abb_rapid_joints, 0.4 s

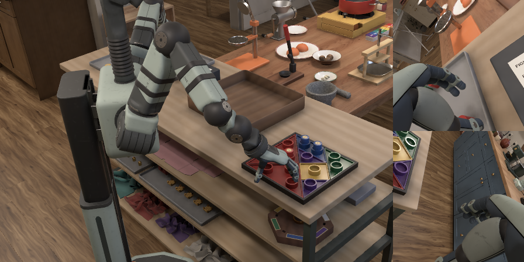R joints 157 -4 -48 126 -42 -5 -22, 433 -357 204, 0 0 -100, 100 0 0, 81, tips 13 -10 103, 18 89 104, 3 90 105, -11 90 102. L joints 153 47 -70 81 -25 -10 -9, 285 736 105, 0 -2 -100, -64 -77 1, 45, tips 12 -10 104, 20 -68 105, 5 -68 105, -8 -34 55. Torso joints 736. Base. Camera 169 -1402 1039, 5 85 -53, 99 -12 -9
T_ROB_R: MoveAbsJ [157.3,-3.9,-48.4,125.7,-42.3,-5.2,-22.3], vmax, fine, tool0;
T_ROB_R: g_MoveTo 80.6;
T_ROB_R: Set_thumb [12.5,-10.3,103.3];
T_ROB_R: Set_index [17.8,89.0,104.3];
T_ROB_R: Set_middle [3.3,89.6,105.3];
T_ROB_R: Set_ring [-10.6,89.9,102.2];
T_ROB_L: MoveAbsJ [152.6,47.4,-69.6,81.3,-25.4,-9.8,-9.2], vmax, fine, tool0;
T_ROB_L: g_MoveTo 44.8;
T_ROB_L: Set_thumb [12.5,-10.2,104.4];
T_ROB_L: Set_index [20.3,-67.5,105.3];
T_ROB_L: Set_middle [5.1,-67.8,104.9];
T_ROB_L: Set_ring [-8.2,-34.0,55.2];
Set_torso [735.6];
Set_base [0.0,0.0,0.0];

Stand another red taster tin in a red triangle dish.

T_ROB_R: MoveAbsJ [157.2,-3.7,-48.5,125.5,-42.3,-5.2,-22.4], vmax, fine, tool0;
T_ROB_L: MoveAbsJ [149.6,59.5,-67.4,66.8,-23.0,-12.2,-7.2], vmax, fine, tool0;
T_ROB_L: g_MoveTo 45.3;
T_ROB_L: Set_thumb [12.6,-9.6,104.4];
T_ROB_L: Set_index [20.3,-67.7,105.3];
T_ROB_L: Set_ring [-8.2,-33.7,54.6];
Set_base [0.0,0.1,0.0];
